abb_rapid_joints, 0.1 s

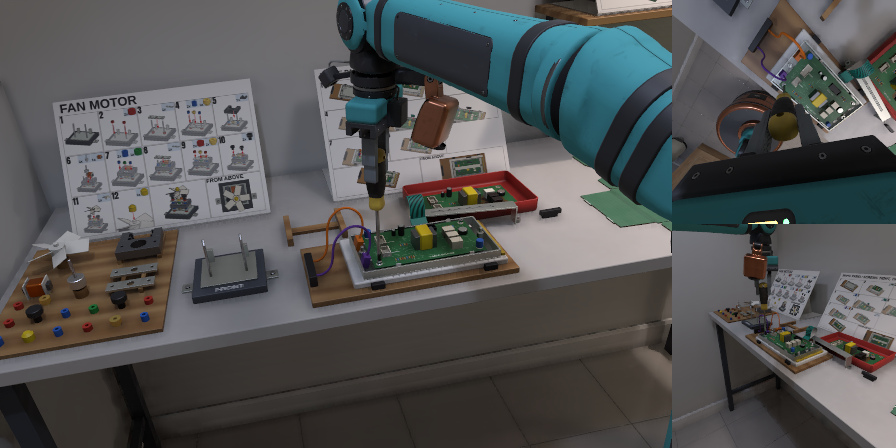R joints -28 -3 90 1 91 141, 561 273 219, 1 3 -100, 92 -38 0, 31. Camera -210 266 566, 86 9 -50, 5 -100 -8
MoveAbsJ [-28.2,-2.8,90.4,1.1,91.1,140.7], vmax, fine, tool0;
g_MoveTo 30.9;

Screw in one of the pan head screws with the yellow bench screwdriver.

MoveAbsJ [-28.1,-2.5,89.5,1.5,92.2,118.1], vmax, fine, tool0;
g_MoveTo 0.1;
